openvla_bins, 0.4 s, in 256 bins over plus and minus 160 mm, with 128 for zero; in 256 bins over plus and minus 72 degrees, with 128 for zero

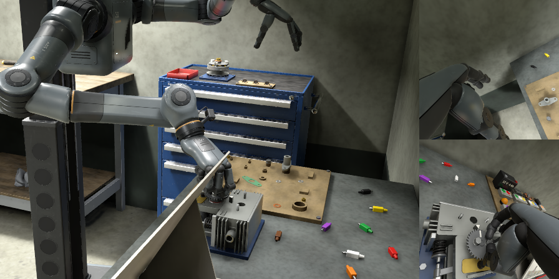R 11 123 1002, 1 95 30, 62 23 -75, 0, tips 15 35 108, 25 55 110, 6 44 65, -13 41 58. L 203 -284 1374, -4 95 32, -99 -7 7, 96, tips 17 13 122, 29 -106 123, 6 -107 125, -18 -107 121. Base. Camera 522, 4 -95 -32

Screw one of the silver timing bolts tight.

127 128 128 127 149 135 0 125 119 134 129 137 136 128 128 128 128 129 127 128 128 128 128 128 128 255 128 128 128 128 128 128 128 128 128 128 128 128 128 128 128
